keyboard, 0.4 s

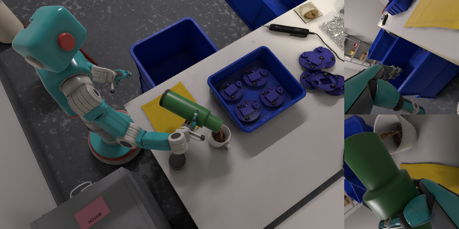R 98 870 286, 41 -4 91, 11 99 0, 63, tips 10 -5 82, 13 73 80, 3 73 82, -8 72 80, -19 70 67. L -218 985 481, 0 100 0, -84 0 -54, 63, tips 10 8 81, 14 -69 82, 3 -70 83, -8 -70 80, -19 -69 68. Camera 1021, 0 95 31, 100 0 0

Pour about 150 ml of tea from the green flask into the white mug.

R> x10
